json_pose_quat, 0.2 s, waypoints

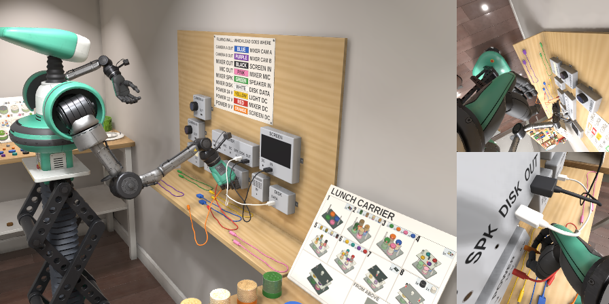R 581 -292 104, 52 39 -76, 11 -92 -38, 0, tips 18 36 106, 18 57 109, 7 45 63, -11 44 55, -22 42 50. L 407 253 408, 35 -91 -21, -10 -25 96, 20, tips 15 -29 124, 21 -64 125, 4 -65 125, -12 -65 122, -28 -67 109. Base. Camera -347 -1742 737, 51 82 -28, 85 -53 1
{"right": {"position": [0.581, -0.292, 0.104], "rotation": [0.205, -0.939, -0.001, -0.275], "gripper": 0.000, "thumb": [0.018, 0.036, 0.106], "index": [0.018, 0.057, 0.109], "middle": [0.007, 0.045, 0.063], "ring": [-0.011, 0.044, 0.055], "little": [-0.022, 0.042, 0.050]}, "left": {"position": [0.407, 0.253, 0.408], "rotation": [0.606, 0.773, 0.072, 0.172], "gripper": 0.020, "thumb": [0.015, -0.029, 0.124], "index": [0.021, -0.064, 0.125], "middle": [0.004, -0.065, 0.125], "ring": [-0.012, -0.065, 0.122], "little": [-0.028, -0.067, 0.109]}, "base": [0.000, 0.000, 0.000]}

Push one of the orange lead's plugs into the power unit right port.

{"right": {"position": [0.580, -0.291, 0.105], "rotation": [0.205, -0.939, -0.002, -0.277], "thumb": [0.020, 0.052, 0.096], "index": [0.022, 0.040, 0.097], "middle": [0.007, 0.045, 0.062], "ring": [-0.010, 0.043, 0.056], "little": [-0.022, 0.042, 0.051]}, "left": {"position": [0.406, 0.254, 0.408]}}
